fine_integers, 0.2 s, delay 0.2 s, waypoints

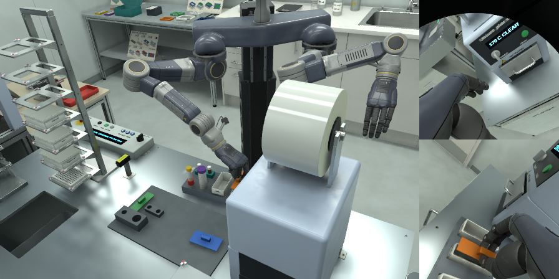R 424 -143 95, 4 5 -100, 55 83 6, 7, tips 15 36 124, 24 57 125, 6 59 125, -10 43 56, -22 42 51. L 462 269 305, 0 0 -100, -87 50 0, 96, tips 15 12 123, 21 -106 124, 4 -106 125, -13 -107 122, -28 -104 102. Base. Camera 1340 -207 898, -82 -2 -57, 3 100 -8
42377,-14291,9475,8963,29854,886,695,1483,3645,12411,2428,5735,12532,644,5946,12492,-1047,4255,5609,-2212,4201,5107,46222,26943,30463,15711,-27177,-22,9600,1507,1201,12308,2108,-10567,12423,401,-10620,12530,-1253,-10690,12154,-2813,-10438,10222,0,0,0

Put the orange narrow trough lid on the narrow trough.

42347,-14369,8674,8935,29865,881,0,1776,5252,11812,2213,4762,12152,550,5330,12237,-1064,4269,5575,-2145,4125,5069,46207,26935,30472,15757,-27162,-35,9600,1507,1199,12309,2108,-10566,12423,401,-10620,12530,-1253,-10690,12154,-2813,-10438,10222,1,8,1
